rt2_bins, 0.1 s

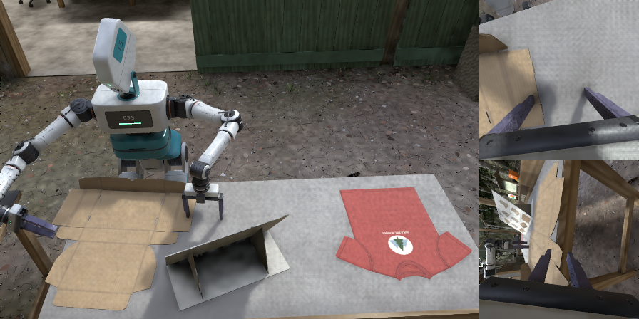R 596 -272 818, 13 87 -47, -5 -46 -88, 40. L 533 338 814, 0 -1 -100, 11 99 -1, 128. Base. Camera 1574 483 2045, -75 1 -66, 3 100 -2

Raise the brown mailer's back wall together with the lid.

0 128 131 126 128 128 129 175 128 128 128 128 128 128 0 128 128 128
